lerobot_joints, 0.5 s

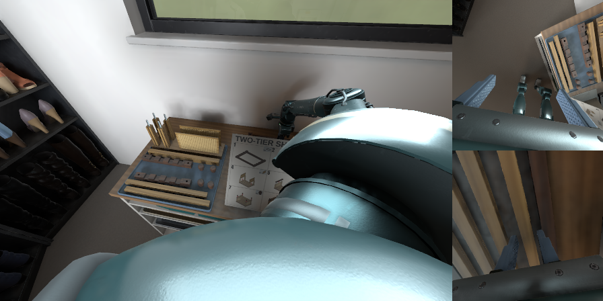R joints 57 73 -95 44 -68 58 -72, 345 -682 39, 0 0 -100, 61 -80 0, 34. L joints 121 28 -107 73 116 -97 43, 527 169 436, 0 0 -100, 0 -100 0, 110. Torso joints 426. Base. Head -42 47. Camera 89 -54 614, 51 -46 -73, -67 -74 0
{"right_j1.pos": 56.7, "right_j2.pos": 72.8, "right_j3.pos": -94.8, "right_j4.pos": 43.8, "right_j5.pos": -68.0, "right_j6.pos": 58.0, "right_j7.pos": -72.2, "right_grip.pos": 31, "left_j1.pos": 120.6, "left_j2.pos": 28.0, "left_j3.pos": -106.6, "left_j4.pos": 73.2, "left_j5.pos": 116.0, "left_j6.pos": -96.6, "left_j7.pos": 42.8, "left_grip.pos": 100, "t1.pos": 426.3, "forward.pos": 0.0, "left.pos": 0.0, "turn_left.pos": 0.0, "pan.pos": -42.0, "tilt.pos": 47.0}

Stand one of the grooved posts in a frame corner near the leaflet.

{"right_j1.pos": 68.2, "right_j2.pos": 77.4, "right_j3.pos": -92.7, "right_j4.pos": 66.3, "right_j5.pos": -84.2, "right_j6.pos": 65.8, "right_j7.pos": -69.3, "right_grip.pos": 37, "left_j1.pos": 120.6, "left_j2.pos": 28.0, "left_j3.pos": -106.6, "left_j4.pos": 73.2, "left_j5.pos": 116.0, "left_j6.pos": -96.6, "left_j7.pos": 42.8, "left_grip.pos": 100, "t1.pos": 426.3, "forward.pos": 0.1, "left.pos": 0.1, "turn_left.pos": 0.0, "pan.pos": -42.0, "tilt.pos": 47.0}
